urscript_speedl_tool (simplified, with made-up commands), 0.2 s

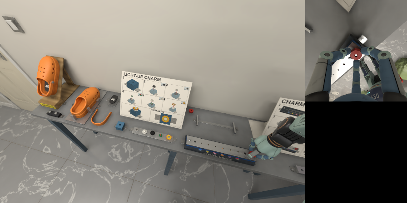R 515 670 226, 0 100 0, -9 0 -100, 30, tips 0 -23 146, 20 10 146, -20 12 146. Base. Camera 730, 0 76 65, 100 0 0

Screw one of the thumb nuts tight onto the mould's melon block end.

speedl(in_tool([0.000, 0.000, 0.000, -0.01, 0.00, -2.26]), a=5)
rq_move(198)
set_thumb([0.000, -0.006, 0.001])
set_index([0.000, 0.000, 0.000])
set_middle([0.000, 0.000, 0.000])
set_base([0.000, 0.000, 0.00])
